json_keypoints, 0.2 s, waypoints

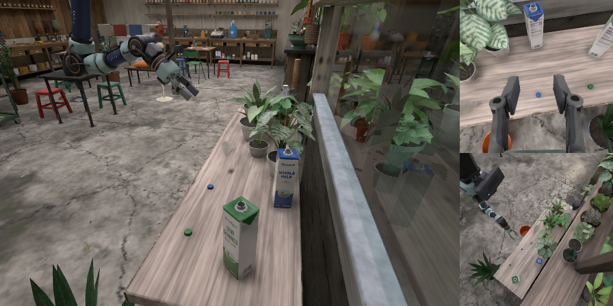R 348 -44 1208, 76 -10 -64, -13 -99 0, 45. Base. Camera 676 -869 1449, -19 86 -48, 98 22 1
{"arm": {"points": [257.0, -31.8, 1285.5, 352.1, -11.2, 1208.1, 343.9, -76.2, 1208.3]}, "base": [0.0, 0.0, 0.000]}

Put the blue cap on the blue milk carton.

{"arm": {"points": [257.1, -31.9, 1275.1, 352.2, -11.2, 1197.6, 343.9, -76.2, 1197.7]}}
